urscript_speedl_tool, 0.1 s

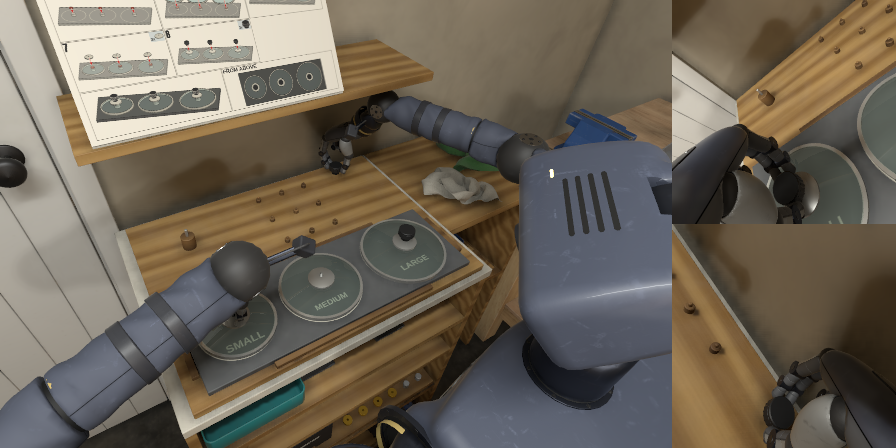R 32 630 899, 0 100 0, -83 0 55, 28, tips 15 25 125, 24 67 126, 6 68 126, -10 40 66, -22 39 59. L -140 585 424, 0 100 -1, 55 -1 -84, 27, tips 16 -25 124, 24 -67 125, 6 -66 125, -10 -40 65, -21 -39 59. Base. Camera 671, 4 68 73, 100 -5 0

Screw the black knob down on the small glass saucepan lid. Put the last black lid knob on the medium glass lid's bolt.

speedl(in_tool([0.000, 0.000, 0.000, 0.00, 0.00, 0.00]), a=5) # right
rq_move(221) # right
set_thumb([0.000, 0.000, 0.000]) # right
set_index([0.000, 0.000, 0.000]) # right
set_middle([0.000, 0.009, -0.011]) # right
set_ring([0.000, 0.000, 0.000]) # right
set_little([0.000, 0.000, 0.000]) # right
speedl(in_tool([0.000, 0.000, 0.000, 0.01, 0.00, 1.80]), a=5) # left
rq_move(226) # left
set_thumb([0.000, 0.000, 0.000]) # left
set_index([-0.003, 0.012, -0.006]) # left
set_middle([0.000, 0.016, -0.005]) # left
set_ring([0.000, 0.000, 0.000]) # left
set_little([0.002, -0.010, -0.014]) # left
set_base([0.000, 0.000, 0.00])
